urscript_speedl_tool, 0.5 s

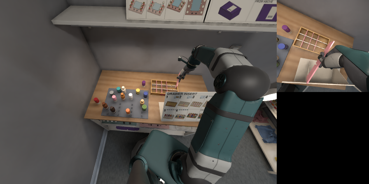R 316 557 440, -30 78 -55, 38 63 68, 0, tips 40 72 99, 20 44 118, 5 40 64. Base. Head 35 58. Camera 850, 0 85 53, 100 0 0

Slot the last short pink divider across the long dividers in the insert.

speedl(in_tool([-0.002, 0.224, 0.059, 0.00, -0.22, -0.29]), a=5)
rq_move(255)
set_thumb([0.000, 0.000, 0.000])
set_index([0.000, 0.000, 0.000])
set_middle([0.000, 0.000, 0.000])
set_base([0.000, 0.000, 0.000])
set_head([0.00, 0.00])
